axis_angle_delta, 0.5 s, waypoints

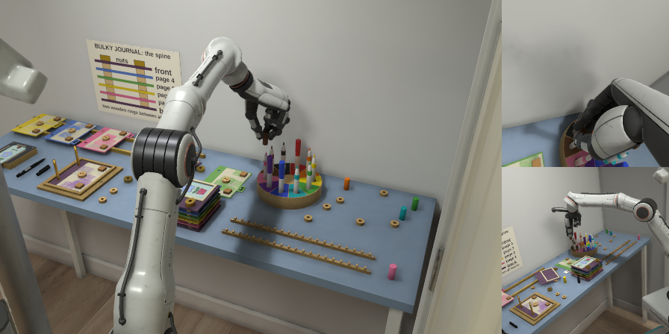R 694 367 162, 6 9 -99, 94 -33 2, 4, tips 21 52 177, 34 74 178, 9 79 178, -14 61 80, -31 59 73. Base. Camera -168 -559 811, 56 65 -52, 75 -66 0

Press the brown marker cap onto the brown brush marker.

position: 0.2 -2.3 1.0; rotation: -0.83 0.01 -0.55 0.9; gripper: 0.0; thumb: 0.2 1.5 -0.5; index: -0.2 -0.8 -0.2; middle: 0.0 -0.7 -0.3; ring: 0.0 0.1 0.0; little: 0.1 -0.1 0.1
base: 0.0 0.0 0.0
